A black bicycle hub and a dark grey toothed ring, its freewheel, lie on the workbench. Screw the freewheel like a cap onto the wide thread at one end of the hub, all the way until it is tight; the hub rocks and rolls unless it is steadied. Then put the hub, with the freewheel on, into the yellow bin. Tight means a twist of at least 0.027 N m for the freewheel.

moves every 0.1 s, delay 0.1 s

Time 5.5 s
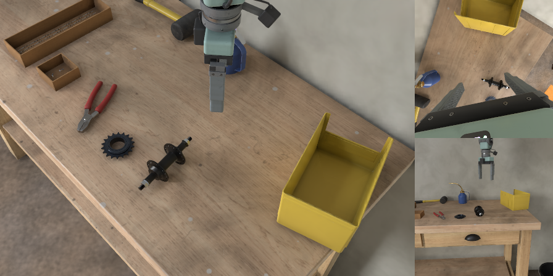C552 R505655404500600500490500401110e455561396

hold
R498503499500497500460e498500502
R494505499500494500460e496498503
R489509500500490500460e493495505
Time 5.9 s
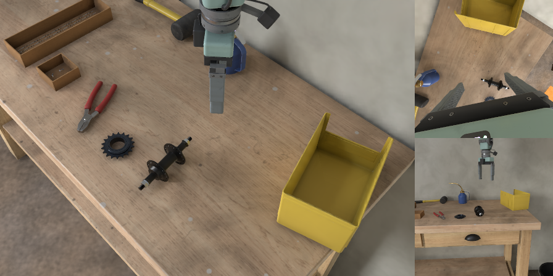C552 R505656404500600500493500400110e454561397

R486510499500486500500e491496505
R480515498500481500500e487499505
R476520496499477500500e485503505
R472526497499474500500e482511506
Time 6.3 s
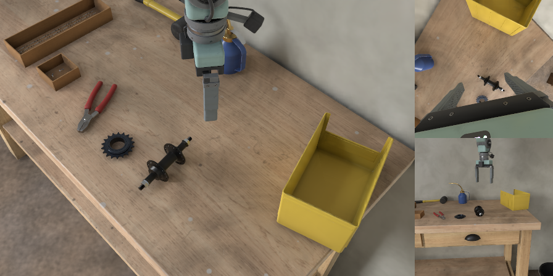C552 R498662403500600501516501401110e451560398

R472528498500473500500e478519507
R470532497499473500460e477523508
R473533496499474500460e483518503
R477533497499477500463e493513498
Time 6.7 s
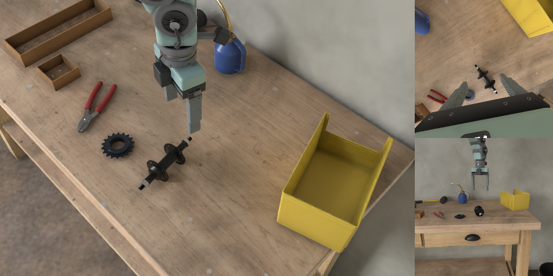C552 R486674402500600500553500415082e442566400

R481530497500480500500e495510495
R484525498500484500500e498509495
R488520498500488499500
R492514499500492500500
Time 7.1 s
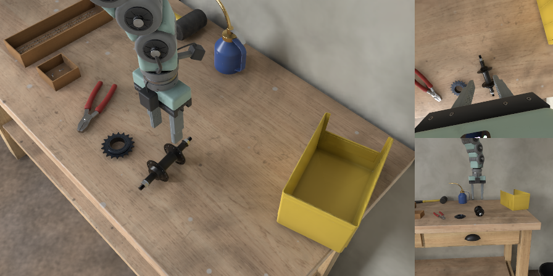C552 R478687400500600500574500433050e440572399

R493510499500495500500
R498505499
hold
hold
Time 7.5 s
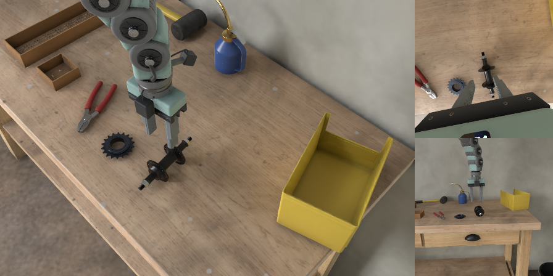C552 R476690400500600500579500438050e440574398

hold
R501504498500500500497
R502509496e500510501
R502516493e499517501
R502522491e502521498
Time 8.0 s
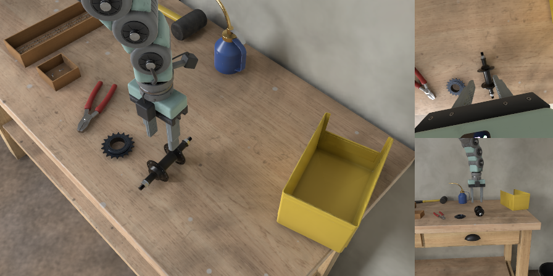C552 R476692399500600500579500438047e440576398

R503526491e505523496
R502529493e504525497
R500526496e502523498
R499522498e501520498
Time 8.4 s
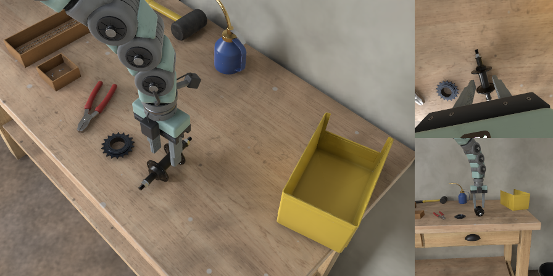C552 R477703396500600500579500438047e442586397

R500515500e499515500
R500509500
R501504501501499499500
hold
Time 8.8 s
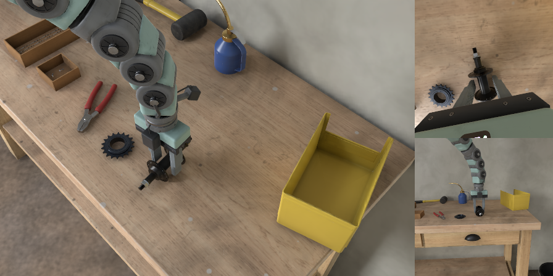C552 R477710396500600500579500438047e442593397

hold
R501499501500500500460
R500500500500500500460
R500500500500500500460
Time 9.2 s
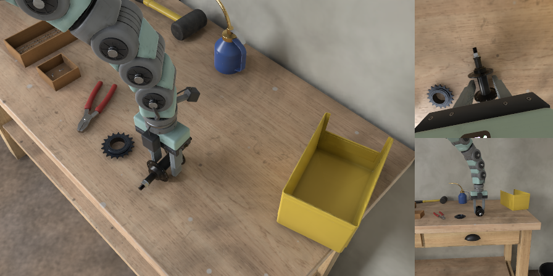C552 R477710395500600500579500439047e442593397

hold
R500500500500500500460
R500500500500500500463
hold
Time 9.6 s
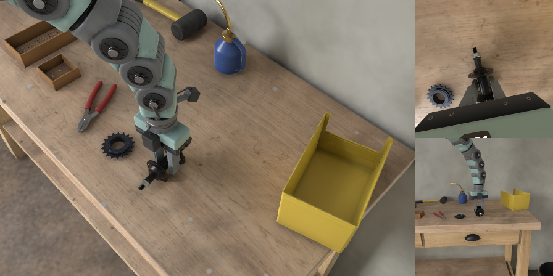C552 R477710395500600500579500439028e442593397

hold
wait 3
R499498498
R497495495500501500500
R493493492500502500500
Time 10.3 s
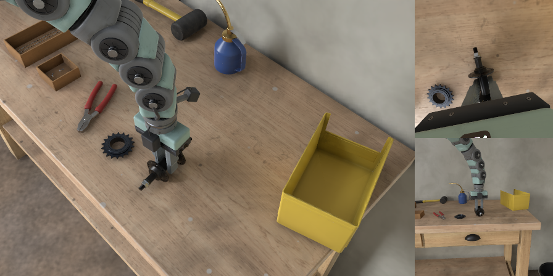C552 R477710395500600500579500439024e442593396

R489492489500502500500
R483493484500504500500e488492491
R481495481500505501500e486494489
R480499480499505501500e489497488
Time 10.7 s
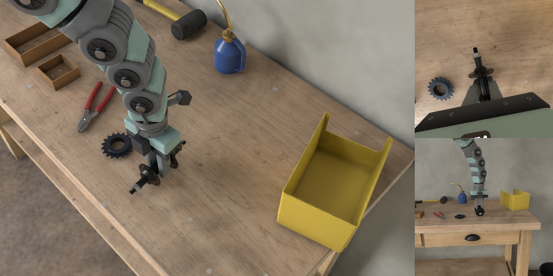C552 R472707390501600501577500436024e440588393

R484499482499505500500
R487500488499504500500
R492500492500502501500
R496500496500501501500
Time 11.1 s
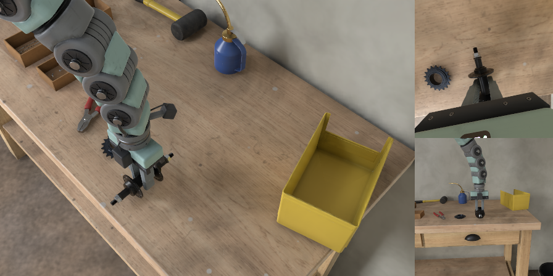C552 R465707383501600500572500430024e435587388

R499499498
hold
R501499500
hold
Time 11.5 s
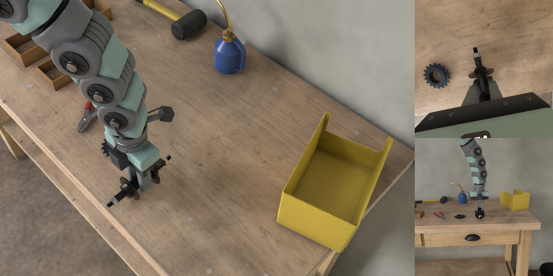C552 R464707382500600500571500430024e435587387

R502499501 B499499500
R504499503 B497497500
R505499505 B496495500
R507499507 B494493500
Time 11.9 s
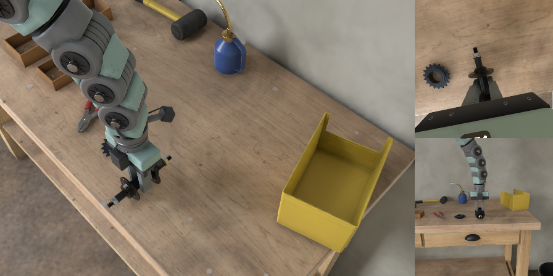C552 R464708382500600500571500430024e434587387

R509499509 B493491500
R509499509 B492490500
R511499510 B491489500
R511499510 B491489500
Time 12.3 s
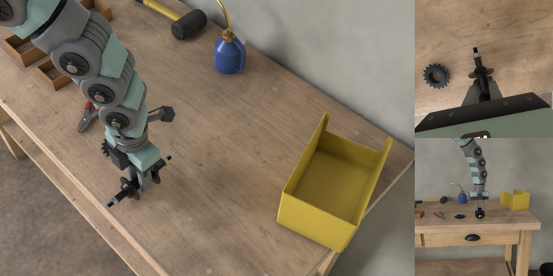C552 R464708382500600500571500430024e433588387

R511499509 B491489500
R511498509 B491489500
R509499509 B492490500
R508499508 B493492500
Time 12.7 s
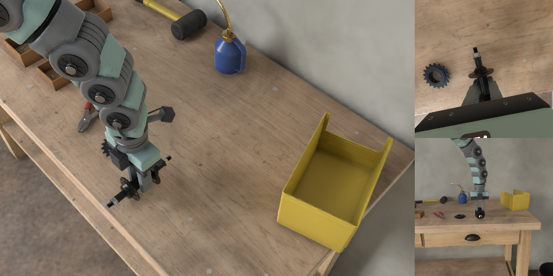C552 R464708382500600500571500430024e431589385

R507499507 B495494500
R505499504 B496495500
R504499503
hold
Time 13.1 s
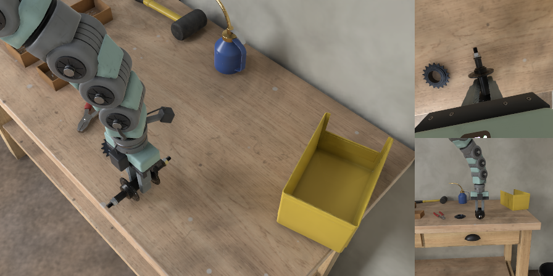C552 R463708382500600500571500430024e429591385

R501498501
hold
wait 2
R500499500
Re493505504
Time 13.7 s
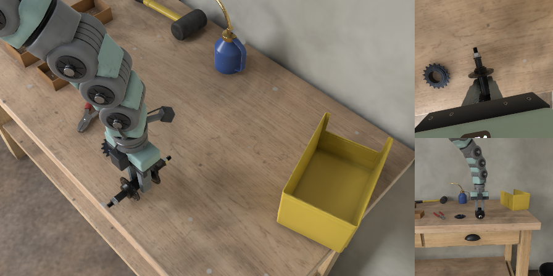C552 R464708382500600500571500430024e429591385

Re487512507
Re485514508
hold
Re488514505
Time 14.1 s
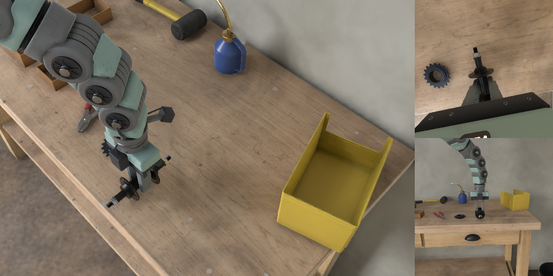C552 R463708382500600500571501430024e425595386

R500500499e483520503
Re485519501
Re487517498
Re490515497
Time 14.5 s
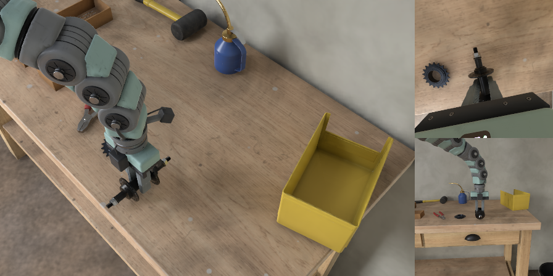C552 R463708381500600500571500430024e419601387

Re491515495
R501499500e492515492
Re492515489
Re492514487
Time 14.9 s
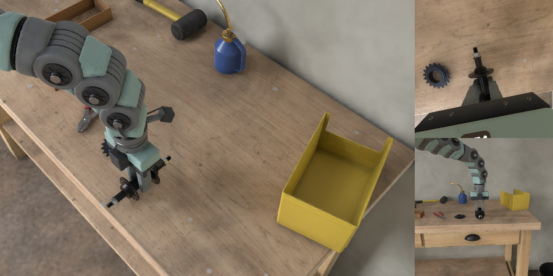C552 R464707382500600500571500430024e415608385

R501500500e494514485
Re495513483
Re496513481
Re498512481
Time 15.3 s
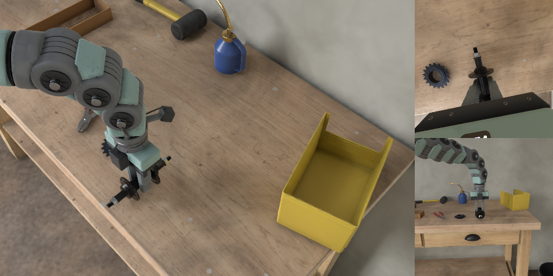C552 R464707382500600500571500430024e412614379

Re499511481
Re500510482
R500500501e500511483
Re501510486
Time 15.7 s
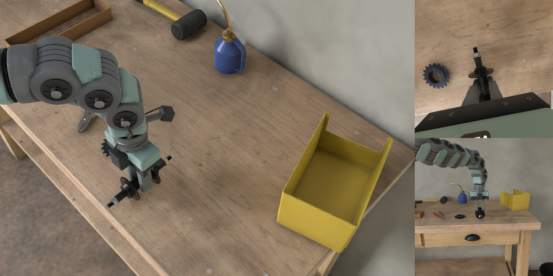C552 R464707382500600499571500430024e412619371

Re500509488
hold
R501499500
hold
